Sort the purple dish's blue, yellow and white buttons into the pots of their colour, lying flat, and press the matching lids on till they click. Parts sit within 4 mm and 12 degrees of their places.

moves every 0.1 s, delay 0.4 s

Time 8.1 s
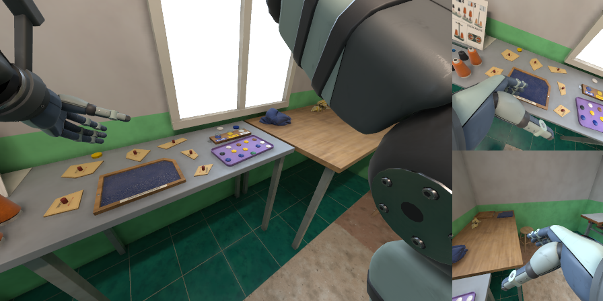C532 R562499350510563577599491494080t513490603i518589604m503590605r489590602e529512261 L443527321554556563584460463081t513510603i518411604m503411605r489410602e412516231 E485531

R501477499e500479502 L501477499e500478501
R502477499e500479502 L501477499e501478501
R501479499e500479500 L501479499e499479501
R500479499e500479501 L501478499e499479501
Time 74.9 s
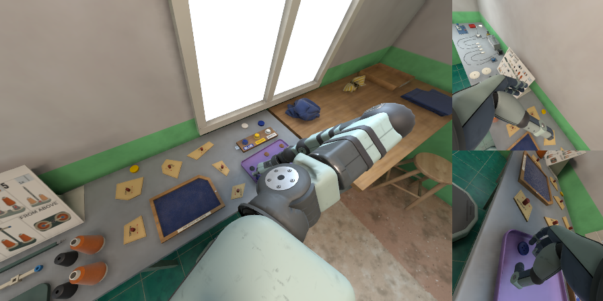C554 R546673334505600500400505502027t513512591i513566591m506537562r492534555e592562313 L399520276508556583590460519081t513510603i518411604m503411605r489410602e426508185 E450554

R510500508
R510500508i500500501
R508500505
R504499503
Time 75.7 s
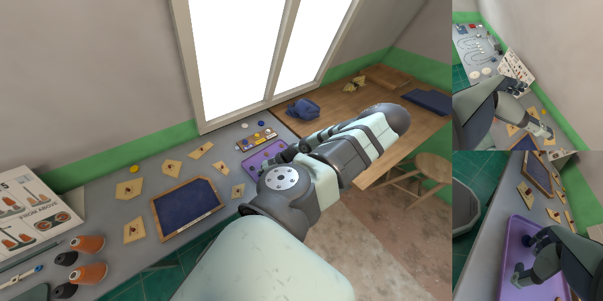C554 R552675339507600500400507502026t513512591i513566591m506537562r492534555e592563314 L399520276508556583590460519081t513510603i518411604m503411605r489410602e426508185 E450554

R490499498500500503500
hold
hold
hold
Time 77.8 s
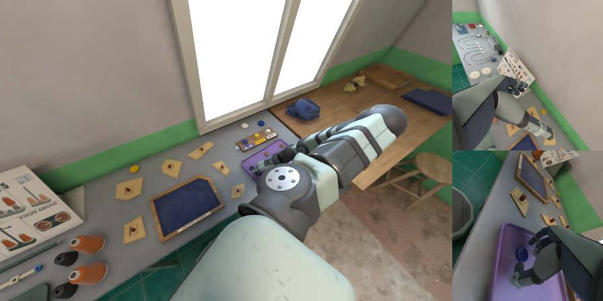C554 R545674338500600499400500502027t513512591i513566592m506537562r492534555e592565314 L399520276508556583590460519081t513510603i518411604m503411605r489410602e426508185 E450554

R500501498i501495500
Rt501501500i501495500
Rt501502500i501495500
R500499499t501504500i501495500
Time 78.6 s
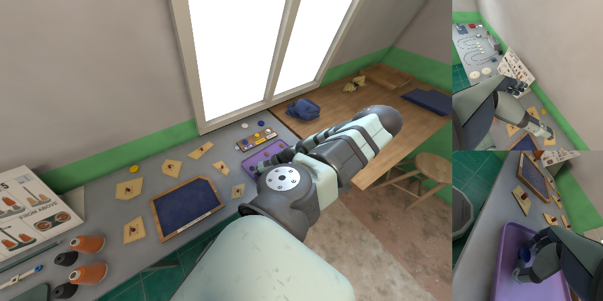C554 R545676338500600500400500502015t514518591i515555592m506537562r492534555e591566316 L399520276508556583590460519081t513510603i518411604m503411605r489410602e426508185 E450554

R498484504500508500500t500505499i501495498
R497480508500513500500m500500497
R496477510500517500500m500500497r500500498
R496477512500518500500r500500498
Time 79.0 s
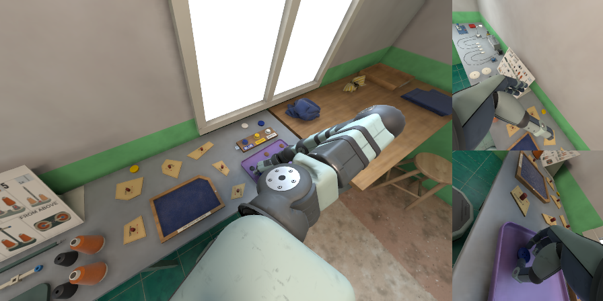C554 R545675338500600500400500503014t514519591i515555592m506537562r492534555e591565315 L399520276508556583590460519081t513510603i518411604m503411605r489410602e426508184 E450554

R494482516500519500500
R493488519500519500500t500503498m500500497r500500498
R492493522500519500500
R492497524501519500500
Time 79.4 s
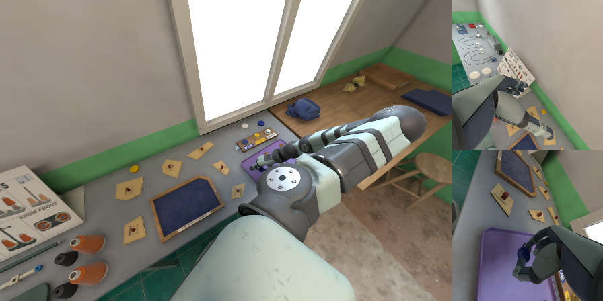C554 R544667342500600500403500522013t514520591i515555593m506537558r492534552e594561309 L399520276508556583590460519081t513510603i518411604m503411605r489410602e426508185 E450554

R491499525501519500500m500501499r500501499
R491500526500519500500
R491499525500519500500
R492499525501519500500
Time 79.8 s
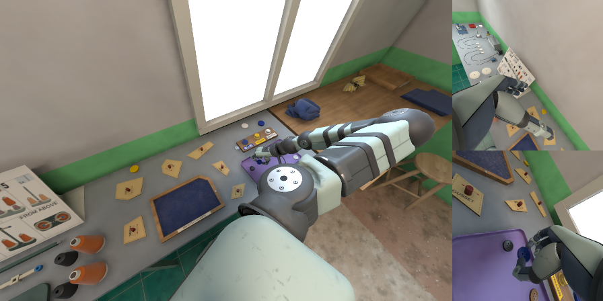C554 R541662351500600500412500548013t515521591i515556593m506537555r492534550e596561306 L399520276508556583590460519081t513510603i518411604m503411605r489410602e426508185 E450554

R492500525501519500500r500501499
R491500525500519500500
R491499525500519499500
R491499525500519499500
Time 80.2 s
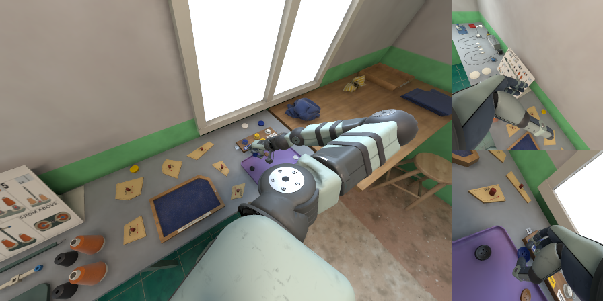C554 R538662362499600500429500570013t515521591i515556593m506538554r492535549e594565310 L399520276508556583590460519081t513510603i518411604m503411605r489410602e426508185 E450554

R492499525500519500500
R491500525501519500500
R492501526501519500500
R491502525500517500500
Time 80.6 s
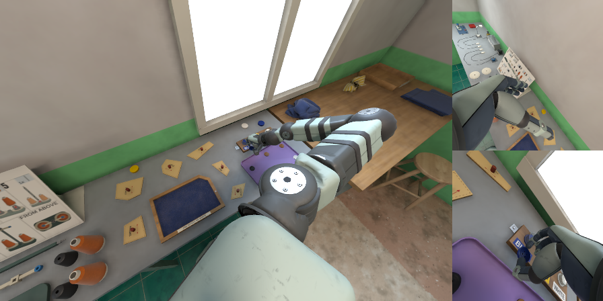C554 R534662373500600500451500587013t515521591i515556593m506538554r492536548e591569316 L399520276508556583590460519081t513510603i518411604m503411605r489410602e426508184 E450554

R493505521500511499500
R494508516500506499500
R498506508
hold
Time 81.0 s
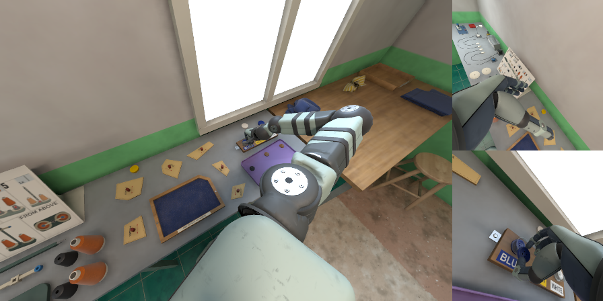C554 R531663384499600500476500597013t515521591i515556593m506538554r492536548e585573324 L400520276508556583590460519081t513510603i518411604m503411605r489410602e426508184 E450554

hold
R500499498
hold
R498500499
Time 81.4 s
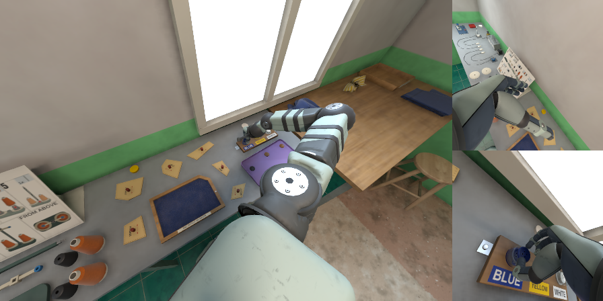C554 R530666390500600500484501599013t515521591i515556593m506538554r492536548e579575330 L400520276508556583590460519081t513510603i518411604m503411605r489410602e426508184 E450554

R498501498
R499501498
hold
hold
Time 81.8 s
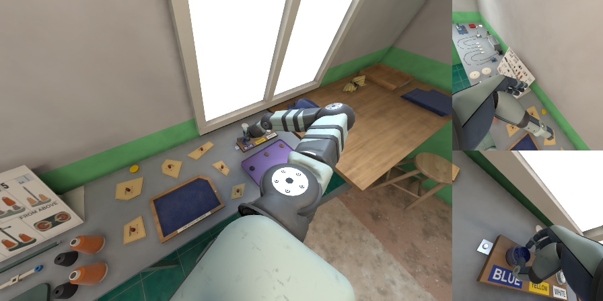C554 R529666390500600500484500599013t515521591i515556593m506538554r492536548e579575330 L400520276508556583590460518081t513510603i518411604m503411605r489410602e426508184 E450554

hold
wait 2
R499498499
hold
Rt499502499i501493497
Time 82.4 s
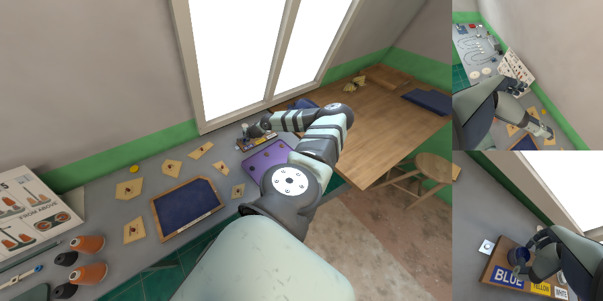C554 R529666390500600500484500599013t515521591i515556593m506538554r492536548e578576331 L400520276508556583590460519081t513510603i518411604m503411605r489410602e426508184 E450554

hold
hold
R501500499t499501499i500497499
R501501498t500500499i500501500
hold
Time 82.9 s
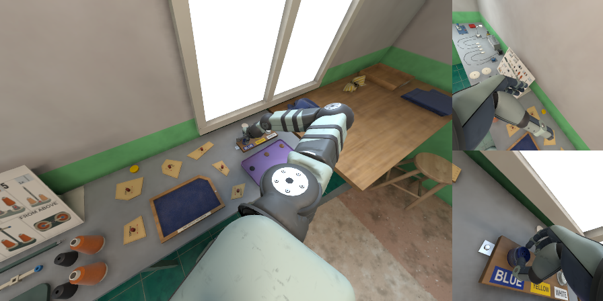C554 R529666390500600500484500599013t514520591i515555593m506538554r492536548e578576331 L400520276508556583590460519081t513510603i518411604m503411605r489410602e426508184 E450554

R500498498t500499500i500502500
R503493498501503500500t500498500
R508488497501508500500t500496500i499505499m500499503r500499503
R521491492500512500500t499493500i499507499m500500505r500499504
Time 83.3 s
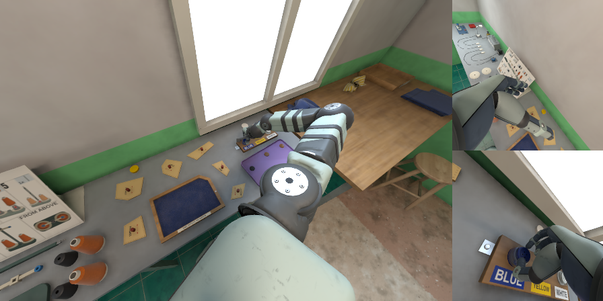C554 R529667390500600500484500599014t514520591i515556593m506538554r492536548e578576331 L400520276508556583590460519081t513510603i518411604m503411605r489410602e426508184 E450554

R534497487500515500500t499493500i499509499m500500505r500498505
R543500484500518500500m500500505r500499504
R545500482500519500500t500499500m500499504r500499503
R546500482500519500500r500500502
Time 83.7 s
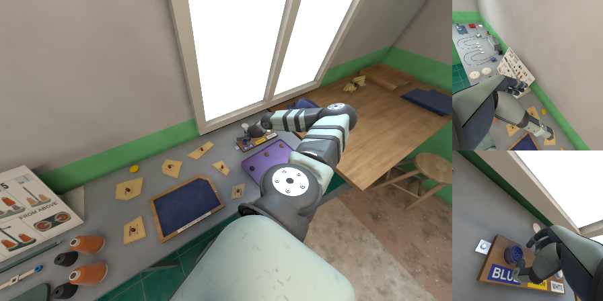C554 R531664389500600500491500600018t514518591i514559592m506537555r492535549e580575329 L400520276508556583590460519081t513510603i518411604m503411605r489410602e426508184 E450554

R546501483500519500500e512490484
R546501483500519500500r500500501e511490485
R546500483500519500500
R546500483500519500500
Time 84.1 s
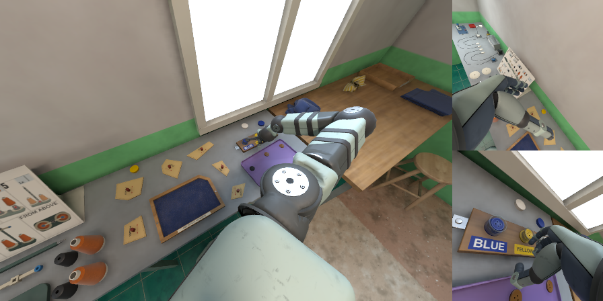C554 R548664383500600500517500599027t513512591i514566592m506537561r492534554e586573323 L400520276508556583590460518081t513510603i518411604m503411605r489410602e426508184 E450554

R545500483500519500500
R546501483500519499500
R545502484500518499500
R543507484500516500500
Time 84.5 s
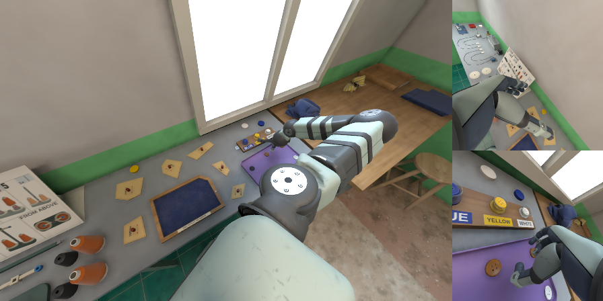C554 R568665375500600500543500590026t513513591i514567592m506536562r492534555e592569315 L399520276508556583590460519081t513510603i518411604m503411605r489410602e426508184 E450554

R538511485500514500500
R527515489500508500500
R517515494501503500500
R507509497
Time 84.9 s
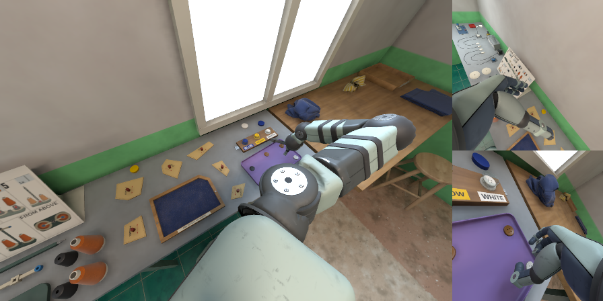C554 R586666369500600500565500576026t513513591i514567592m506536562r492534555e595567309 L399520276508556583590460518081t513510603i518411604m503411605r489410602e425508184 E450554

R502503498
hold
hold
R497499492498500502500
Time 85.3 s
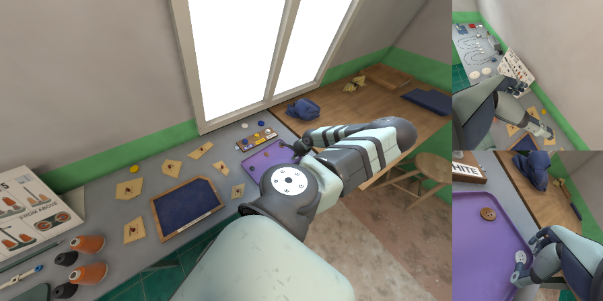C554 R597672365500600500573500569026t513513591i514567592m506536562r492534555e596568308 L399520276508556583590460519081t513510603i518411604m503411605r489410602e425508185 E450554

R494501485496500504500
R494504485496501503500
R495507489497500502500
R495505493
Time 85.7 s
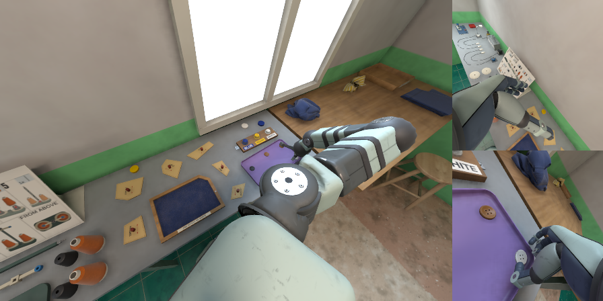C554 R597673365500600500573500569026t513513591i514567592m506536562r492534555e596568308 L399520276508556583590460519081t513510603i518411604m503411605r489410602e425508184 E450554

R495502495500500501500
R491500494
R487500492i499500500
R485500491
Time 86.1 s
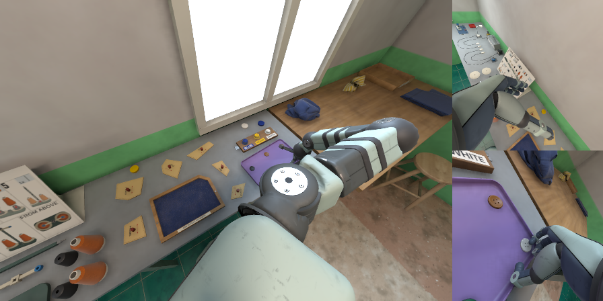C554 R594675360495600495573507568026t513513591i514567591m506536562r492534555e596568307 L399520276508556583590460519081t513510603i518411604m503411605r489410602e425508185 E450554

R485500492
R488500493i500500501
R492499495
R498496500501500498500
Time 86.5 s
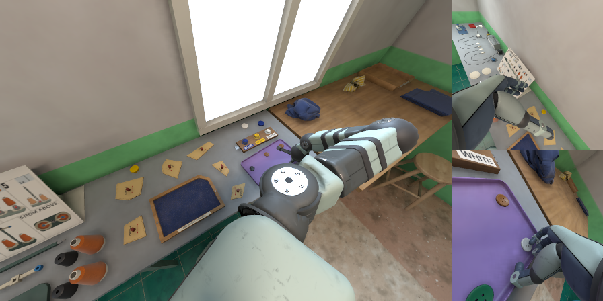C554 R590675357495600496573507568026t513513591i513566591m506536562r492534555e596568307 L399520276508556583590460519081t513510603i518411604m503411605r489410602e425508185 E450554

R504493506503500497500
R508494510504500497500
R509497510503500497500
R506499506
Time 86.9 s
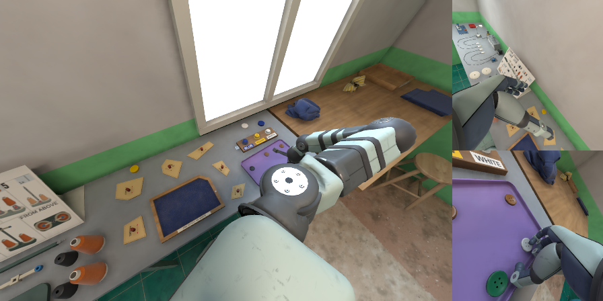C554 R586675355495600496573507568026t513513591i513566591m506536562r492534555e596569308 L399520276508556583590460519081t513510603i518411604m503411605r489410602e426508185 E450554

R503499502501500499500
hold
hold
R500503498t500501500i500498500
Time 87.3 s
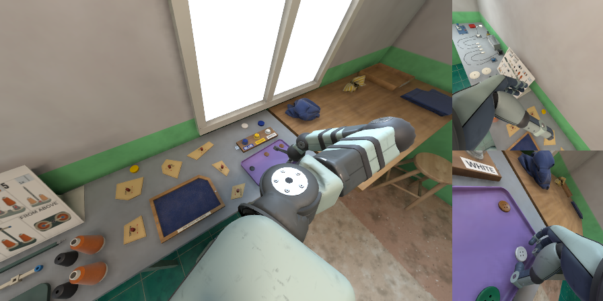C554 R589673359500600500573500568026t513513591i513566592m506536562r492534555e596569308 L399520276508556583590460519081t513510603i518411604m503411605r489410602e425508185 E450554

R500507498t500505500i500495500
R499507499
R500505499i501495500
Ri501495500
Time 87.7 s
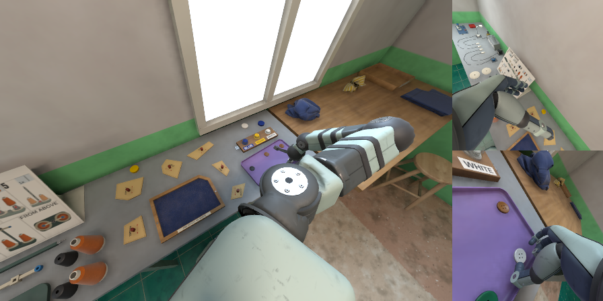C554 R589673360500600500573500568026t513513591i513566592m506536562r492534555e595569309 L399520276508556583590460519081t513510603i518411604m503411605r489410602e425508185 E450554

Ri501495500
Rt501501500i501495500
Rt501503500i501495500
Rt501504500i501495500
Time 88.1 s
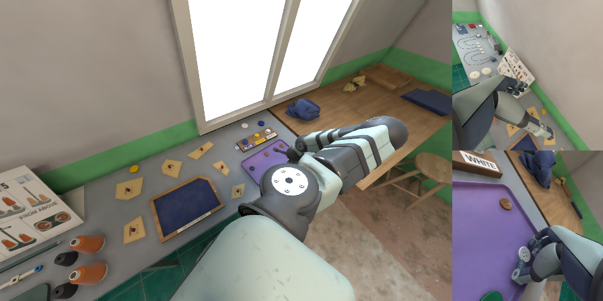C554 R589676360500600500573500568019t513517591i514561592m506536562r492534555e595570310 L399520276508556583590460519081t513510603i518411604m503411605r489410602e425508184 E450554

R500498499t500504500i500495500
R499494499500499500500t500501499i500498499
R499488501500497500500t500504498i500496497m500500498r500500498
R497480506500493500500t500502498i500497498m500500497
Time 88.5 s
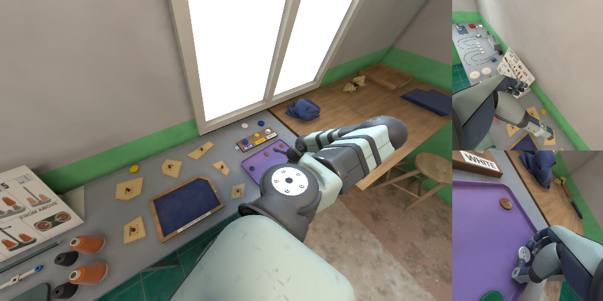C554 R589676360500600500573500568014t514519591i515555592m506536562r492534555e594570311 L399520276508556583590460519081t513510603i518411604m503411605r489410602e425508185 E450554

R495475511500488500500i500498498r500500497
R491473517500484500500m500500497
R488476522500482500500
R486485528500481500500r500501499
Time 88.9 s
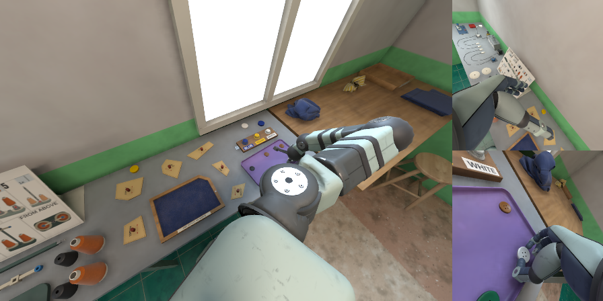C554 R589673360500600500571500570013t514520591i514555592m506536561r492534554e595569309 L399520276508556583590460519081t513510603i518411604m503411605r489410602e425508184 E450554

R484494534500481500500
R483499536500481500500
R482499537501481501500
R482499537501480501500
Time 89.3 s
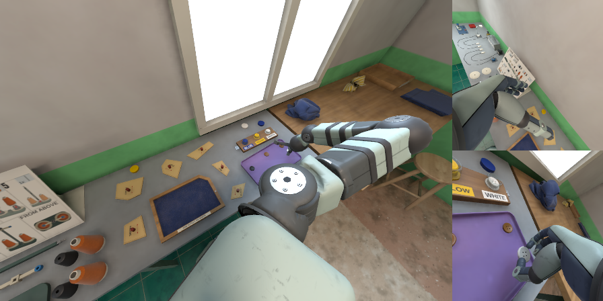C554 R585663369500600500553500585013t514520591i514556592m506536558r492534552e597564305 L399520276508556583590460518081t513510603i518411604m503411605r489410602e425508185 E450554

R482499536501481500500
R482499536500481500500
R482499536500481500500
R483501535500482500500
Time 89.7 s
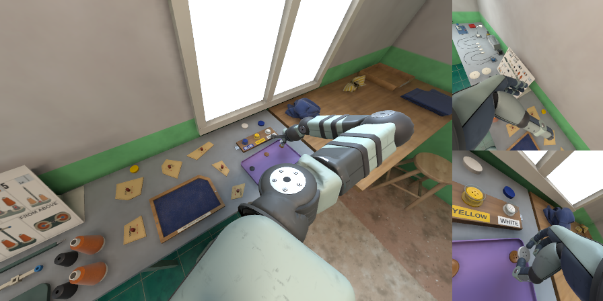C554 R578662384500600500527500596013t514520591i514556592m506536558r492534551e594566310 L399520276508556583590460519081t513510603i518411604m503411605r489410602e425508184 E450554

R484503533501484500500
R488506526501490500500
R491508517501495500500
R496505508
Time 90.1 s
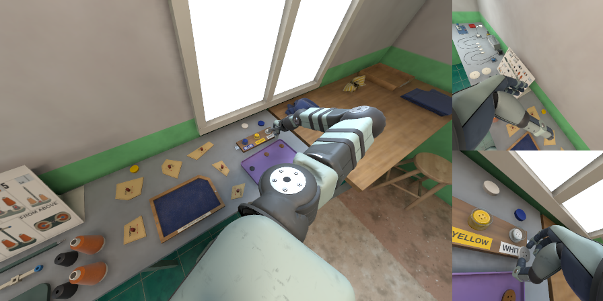C554 R571663400500600500499500600013t514520591i514556592m506536558r492534551e588570320 L399520276508556583590460519081t513510603i518411604m503411605r489410602e425508184 E450554

hold
R501499498
hold
hold
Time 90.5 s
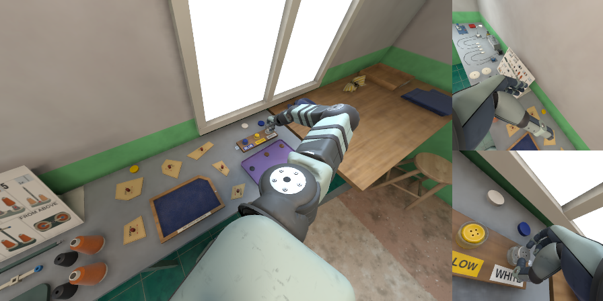C554 R566666410500600500486500599013t514520591i514556592m506536558r492534551e580575328 L399520276508556583590460519081t513510603i518411604m503411605r489410602e426508184 E450554

hold
R500501499t499500500i500498500
R500503499t500499500i500499500
Ri500501500
R500499499500500500500t500499500
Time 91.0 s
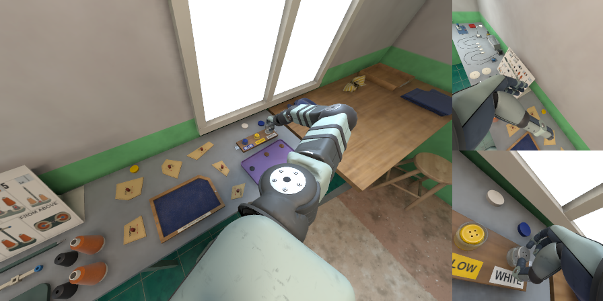C554 R566666410500600501487499599013t514520591i514556592m506536558r492534551e580575329 L399520276508556583590460518081t513510603i518411604m503411605r489410602e425508184 E450554

R500493499t500499500i500503500
R500486499t499496500i499506500m500500502r500500502
R500480499t499492500i499509500m500500503r500499503
R501477499t499494500m500500504
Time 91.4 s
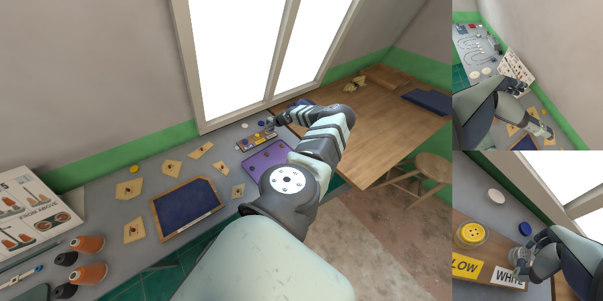C554 R566667410500600500487500599014t514519591i514555592m506536558r492534551e579576330 L399520276508556583590460519081t513510603i518411604m503411605r489410602e426508184 E450554

R500480499t500497500r500500502
R500485498
R500492498i500501500
R500496499r500500501
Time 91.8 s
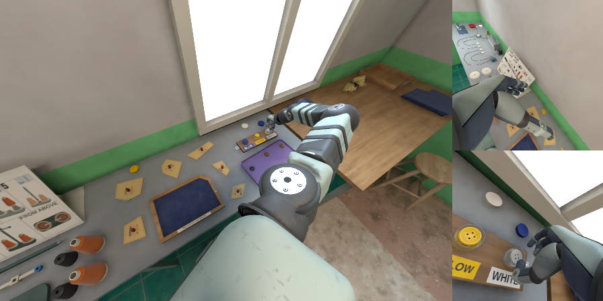C554 R566662410500600500487500599020t513516591i514561592m506536559r492534553e581574328 L399520276508556583590460519081t513510603i518411604m503411605r489410602e426508184 E450554

hold
hold
hold
Rt500499503i499503504
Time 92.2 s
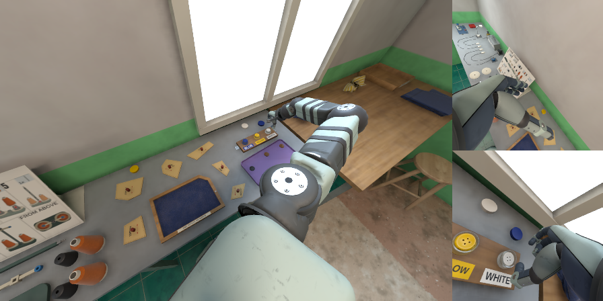C554 R566656410500600500487500599026t513512591i513566592m506536562r492534555e583573326 L399520276508556583590460519081t513510603i518411604m503411605r489410602e426508184 E450554

Rt501493510i499510511
Rt502485512i499518512
Rt499480509i500519507
Rt501483504i501512502
Rt499490501i501505500
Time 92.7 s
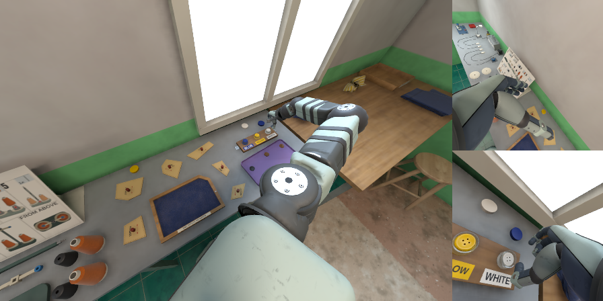C554 R566656410500600500487500599027t513512592i513568594m506536562r492534556e583573326 L399520276508556583590460519081t513510603i518411604m503411605r489410602e426508184 E450554

Rt499496499
Rt498499500
hold
L500501498
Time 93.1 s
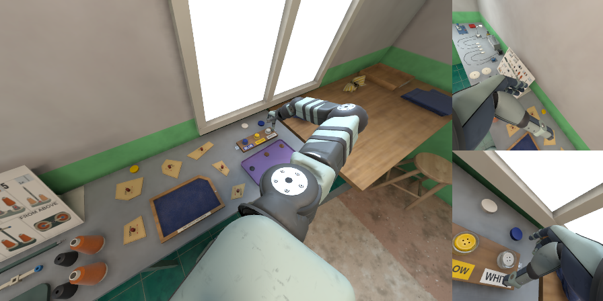C554 R566656410500600500487500599058t514492604i512589604m506536562r492534556e583573326 L399520276508556583590460519081t513510603i518411604m503411605r489410602e426508184 E450554

Re500503500 L500504498e500504501
R500498499e501506499 L500507498e501508501
Re502509497 L500510498e501511502
Re503511497 L501513498e501513501
Re504513496 L501516498e500516501
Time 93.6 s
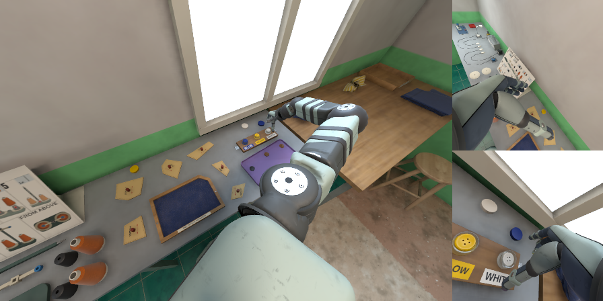C554 R566656410500600500487500599060t513490603i513589604m506536562r492534556e583573326 L399520276508556583590460519081t513510603i518411604m503411605r489410602e425509184 E450554

Re504515496 L500518498e501518501
Re503517496 L500519498e501520502
Re503518496 L500520498e501521502
Re503519497 L500521498e500521501
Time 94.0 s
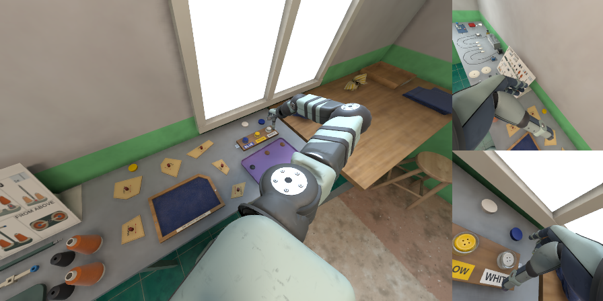C554 R566652410500600500487500599060t513489603i513589604m506536562r492534556e584572325 L399520276508556583590460519081t513510603i518411604m503411605r489410602e426508184 E450554

Re502518498 L500521498e500521501
Re501518498 L500521498e500521501
Re501519499 L500520498e500521501
Re500519499 L500519498e501520502
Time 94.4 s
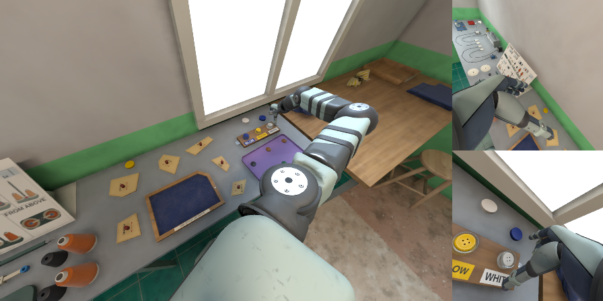C554 R566644410500600500487500599060t513489603i513589604m506536562r492534556e586570323 L399520276508556583590460519081t513510603i518411604m503411605r489410602e426508184 E450554

Re500516500 L500516498e501518501
Re499514501 L500515498e501515501
R500499499e499511501 L501512498e500512501
Re499509501 L501509498e500509501
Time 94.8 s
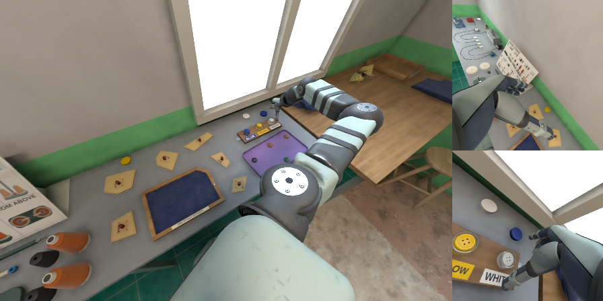C554 R566635410500600500487500599060t513489603i513589604m506536562r492534556e587569322 L399520276508556583590460519081t513510603i518411604m503411605r489410602e425509184 E450554

L500506498e500506501
L500503498
hold
hold
